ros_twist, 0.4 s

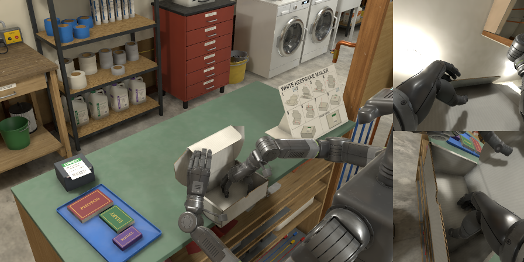R 484 -1 880, -2 -7 -100, 65 76 -7, 69, tips 15 6 124, 21 91 125, 4 89 125, -13 89 122, -28 90 109. L 547 114 1062, 62 -78 13, 15 -5 -99, 57, tips 15 -11 125, 21 -82 126, 4 -82 125, -12 -73 120, -26 -84 109. Base. Camera -196 867 1869, 61 -58 -54, -68 -73 1

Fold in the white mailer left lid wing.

right_twist: {linear: {x: 0.003, y: 0.002, z: -0.002}, angular: {x: 0.00, y: 0.00, z: 0.00}}
right_gripper: {position: 0.068}
right_thumb: {thumb_x: 0.000, thumb_y: 0.000, thumb_z: 0.000}
right_index: {index_x: -0.001, index_y: -0.006, index_z: -0.001}
right_middle: {middle_x: 0.000, middle_y: 0.000, middle_z: 0.000}
right_ring: {ring_x: 0.000, ring_y: 0.000, ring_z: 0.000}
right_little: {little_x: 0.000, little_y: 0.000, little_z: 0.000}
left_twist: {linear: {x: 0.026, y: 0.091, z: 0.077}, angular: {x: 0.62, y: -0.03, z: -0.18}}
left_gripper: {position: 0.057}
left_thumb: {thumb_x: 0.000, thumb_y: 0.000, thumb_z: 0.000}
left_index: {index_x: 0.000, index_y: 0.000, index_z: 0.000}
left_middle: {middle_x: 0.000, middle_y: 0.000, middle_z: 0.000}
left_ring: {ring_x: 0.000, ring_y: -0.025, ring_z: 0.004}
left_little: {little_x: -0.003, little_y: 0.000, little_z: 0.001}
cmd_vel: {linear: {x: 0.000, y: 0.000}, angular: {z: 0.000}}
